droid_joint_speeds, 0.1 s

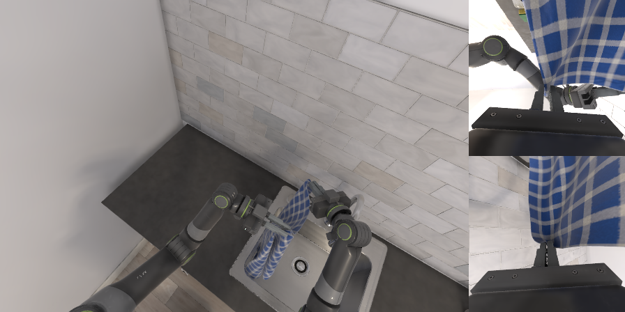R joints 74 15 60 53 -74 -27, 797 -70 552, 61 68 -41, -75 67 0, 2. L joints 59 3 88 77 -80 -36, 606 -60 549, 12 -98 -13, 99 11 8, 11. Torso joints 760. Camera 313 -25 1267, 49 28 -83, 56 -83 6

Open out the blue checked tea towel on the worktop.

[0.00, 0.00, 0.00, 0.00, 0.00, 0.00, 1.00, 0.00, 0.00, 0.00, 0.00, 0.00, 0.00, 0.95, 0.000]
